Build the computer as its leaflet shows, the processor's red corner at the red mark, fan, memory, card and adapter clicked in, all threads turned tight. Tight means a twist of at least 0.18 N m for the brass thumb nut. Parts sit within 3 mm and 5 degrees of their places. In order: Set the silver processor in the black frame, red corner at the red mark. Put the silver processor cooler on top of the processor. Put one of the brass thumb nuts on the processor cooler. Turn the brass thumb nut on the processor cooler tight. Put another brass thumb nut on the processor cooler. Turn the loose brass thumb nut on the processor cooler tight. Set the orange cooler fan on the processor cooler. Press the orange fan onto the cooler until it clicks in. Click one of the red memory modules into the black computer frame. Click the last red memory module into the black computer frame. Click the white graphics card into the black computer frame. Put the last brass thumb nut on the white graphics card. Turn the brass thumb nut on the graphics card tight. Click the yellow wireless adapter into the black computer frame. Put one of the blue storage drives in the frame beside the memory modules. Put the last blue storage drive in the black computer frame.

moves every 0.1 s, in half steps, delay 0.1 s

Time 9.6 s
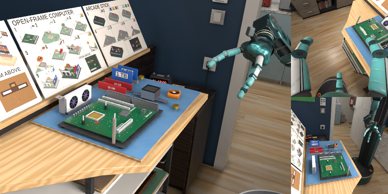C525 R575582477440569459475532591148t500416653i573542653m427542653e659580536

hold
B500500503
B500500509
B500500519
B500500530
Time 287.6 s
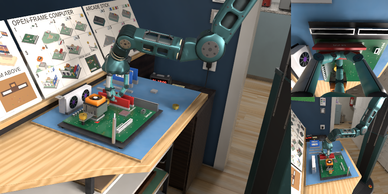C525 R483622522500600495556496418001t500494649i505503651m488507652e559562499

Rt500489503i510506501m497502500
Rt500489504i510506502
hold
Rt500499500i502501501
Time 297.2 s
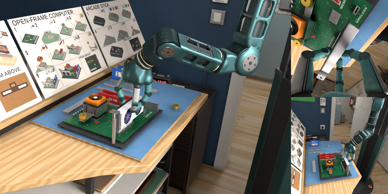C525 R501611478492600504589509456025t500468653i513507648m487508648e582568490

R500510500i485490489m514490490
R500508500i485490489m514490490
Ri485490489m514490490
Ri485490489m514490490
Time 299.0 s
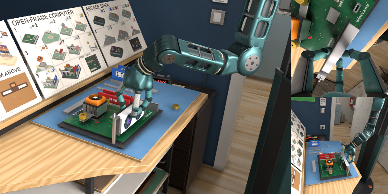C525 R502615478491600505589510455025t500468653i513507648m487508648e583568490

hold
R496518503
R496506503
R496494503
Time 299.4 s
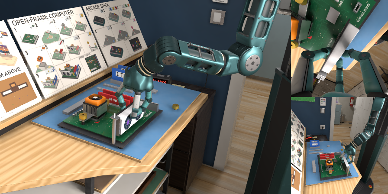C525 R502615478491599505589510455024t500468653i513507648m487507648e583568490

R497492501
R499494502
Rt500528488i485491490m515491490
hold
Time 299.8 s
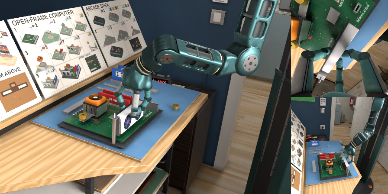C525 R501615479493600504589508455024t500467653i512507648m487507648e583568490

R500496500t500521492i489494493m511494493
Rt500507498i496498498m504498498
Rt500499500i501500500m499500500
Rt500499500i501501500m499501500
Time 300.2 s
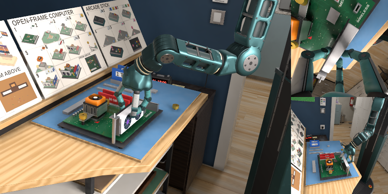C525 R501615479493600504589509455026t500466653i513507648m487508648e583568490

Rt500499500i502501500m498501500
Rt500499500i502501500m498501500
Rt500495499i508505501m492505501
Rt500495499i514508503m485509503
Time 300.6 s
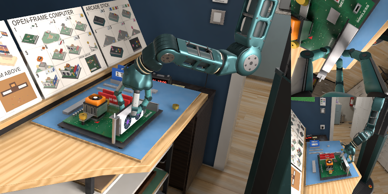C525 R501614478492600505589509455032t500463653i516509648m484509649e583568490

Rt500497499i513508503m485508503
Rt500502500i510506503m491505503
Rt500504500
R499502502t500504500m499501501
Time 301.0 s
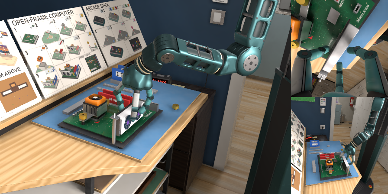C525 R501614478492600505589509455054t500461653i529516652m471517652e583568490

hold
R496500503
R495498502
R497496501
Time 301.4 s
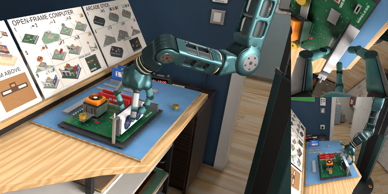C525 R501615479492600505589509455053t500464653i530517652m470517652e583568490

R500492500
R500480500
R500470500
R500478500
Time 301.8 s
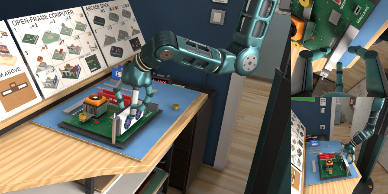C525 R500611479492600505589509455053t500464653i530517652m470517652e582568490

R500490500
hold
hold
R503494504499504502500t500503500i498499500m502499500
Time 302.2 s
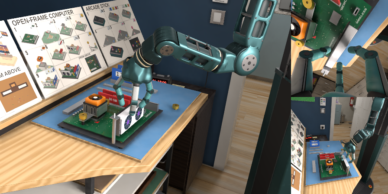C525 R500609479492600505589509455053t500464653i530517652m470517652e581568490

R507488508498508504500t500505500i496498500m504497500
R512486516499516506500t500505500
R517486523498522508500t500505500i496498500m504497500
R520488529496528511500t500505500i496498500m504498500
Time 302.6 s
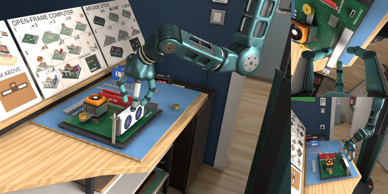C525 R502607481489599504584511447045t500469652i527515652m474515652e583568490

R524490536495532513500t500501500i499500500m501499500
R526492539496536511500t500507498i491495497m509495497
R525492541497536510500t500501500i499499500m501499500
R525496541495536509500t500506498i494497498m507496497
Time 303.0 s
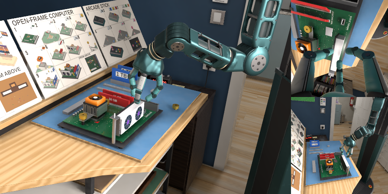C525 R507605489481598504568516428033t500475652i522512651m479512651e590568493

R525498541495538509500t500498501i502501502m497502501
R525498541497538505500
R525498541496538503500
R526502544497538501500
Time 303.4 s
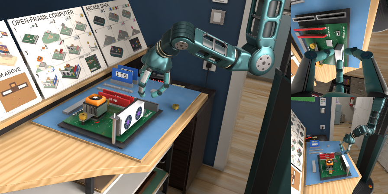C525 R513604499478597507542516411035t500474652i522513653m478513652e595568494

R528504545496538500500
R528506545495538497500
R530508546496538495500
R531510547496536495500
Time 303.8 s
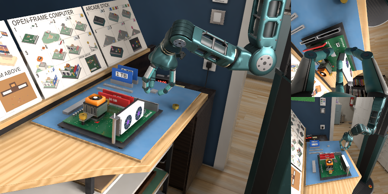C525 R518605508480598509519513403035t500474652i522513653m477513652e596568494

R536512547494536494500
R538514546493538492500
R540518547493538492500
R541522545493536492500
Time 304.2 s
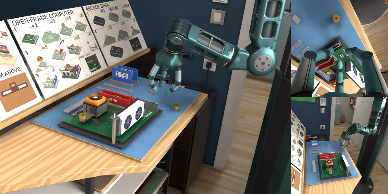C525 R526608518487599508492507401035t500474652i522513653m477513652e596568493

R544526545491536491500
R546532546491536491500
R544538545491534491500
R538542535491530491500
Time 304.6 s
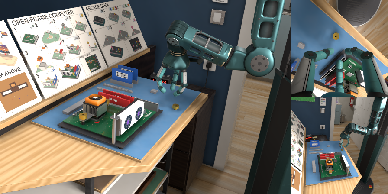C525 R536614527495600504466502406035t500474652i522513653m477513652e596568492

R528542527495524493500
R518538517496516495500
R509530509
R504518502501504498500
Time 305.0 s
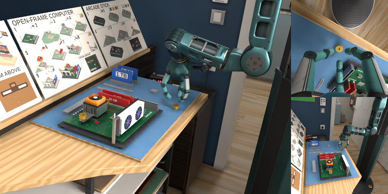C525 R542623532499600499452499412035t500474652i522513653m477513652e594568491

R502510501
R500504500500500500500
hold
hold
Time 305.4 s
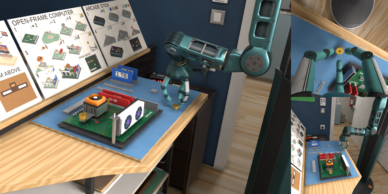C525 R542625532500600499451499413035t500474652i522513653m477513652e594568491

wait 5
R501508498
R501516498
R501522498
R500524500
